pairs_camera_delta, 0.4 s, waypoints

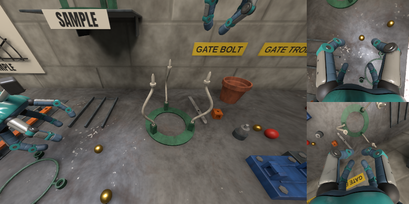R 142 -172 229, -18 65 74, -29 -75 59, 29, tips 0 -21 123, 21 0 123, 0 21 123, -21 0 123. L -251 72 266, 55 57 61, 65 16 -74, 82, tips 0 49 124, 47 0 124, 0 -47 124, -47 0 124. Base. Head 3 37. Camera 330, 0 -80 -60

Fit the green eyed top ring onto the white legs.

R: position x=+73 y=-29 z=-7 rotation rx=+10.2 ry=-3.4 rz=+8.2 grip=+1 thumb thumb_x=+0 thumb_y=+1 thumb_z=+0 index index_x=+0 index_y=+0 index_z=+0 middle middle_x=+0 middle_y=+0 middle_z=+0 ring ring_x=+0 ring_y=+0 ring_z=+0 | L: position x=-32 y=+28 z=-3 rotation rx=-3.6 ry=-6.8 rz=+15.0 grip=+24 thumb thumb_x=+0 thumb_y=+13 thumb_z=+0 index index_x=+12 index_y=+0 index_z=+0 middle middle_x=+0 middle_y=-13 middle_z=+0 ring ring_x=-13 ring_y=+0 ring_z=+0 | base forward=+0 left=+0 turn_left=+0.0
